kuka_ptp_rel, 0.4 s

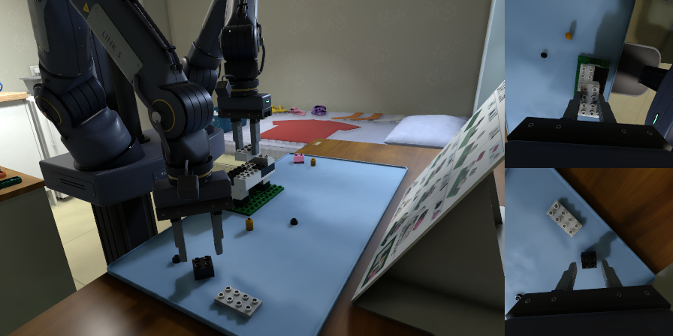R joints -2 40 -14 101 -18 38 46, 471 -272 50, 0 0 -100, -67 -75 0, 45. L joints -22 41 17 104 -34 54 -25, 391 -10 135, 0 0 -100, -100 -8 0, 30. Torso joints 472. Base. Camera 801 -587 346, -53 77 -34, 83 55 -7

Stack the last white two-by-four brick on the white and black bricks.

L: PTP_REL {A1 -3.27, A2 5.07, A3 0.08, A4 -2.72, A5 -1.29, A6 -0.81, A7 1.09}
L: GRIP(0.2)
